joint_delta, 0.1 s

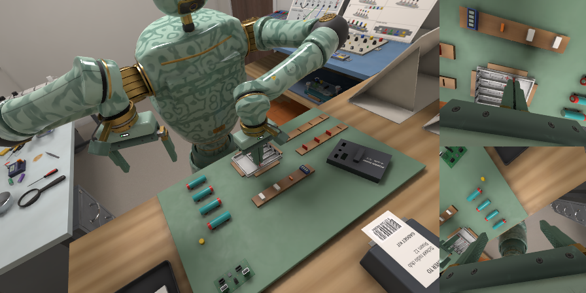R joints 133 65 -94 123 -113 127 -143, 411 -284 199, -1 0 -100, -38 -93 0, 110. L joints 113 10 -100 99 126 -96 116, 461 -14 54, 0 0 -100, 0 -100 0, 2. Torso joints 209. Base. Camera 822 -239 533, -69 23 -68, 48 86 -20

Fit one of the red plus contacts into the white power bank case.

L495500497501493504500498 B500500500
